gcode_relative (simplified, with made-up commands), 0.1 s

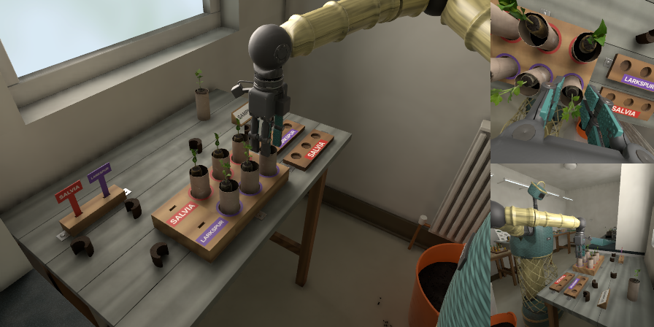R 642 -125 976, 0 0 -100, 5 -100 0, 40. Camera 258 434 1451, 49 -61 -62, -78 -62 0

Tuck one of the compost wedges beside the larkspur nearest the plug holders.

G91 G1 X0.6 Y0.1 Z12.0 A0.0 B0.0 C0.0 S51.5
